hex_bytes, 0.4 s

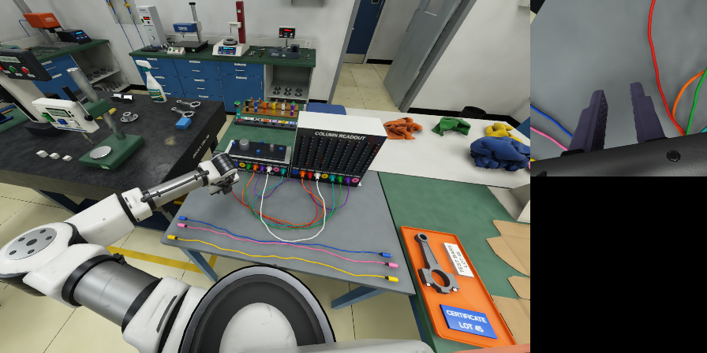R -177 569 445, -25 91 34, 81 1 59, 24. Base. Camera 678, 0 74 67, 100 0 0

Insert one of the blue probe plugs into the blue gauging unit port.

83136B8539887F349BC71800800800
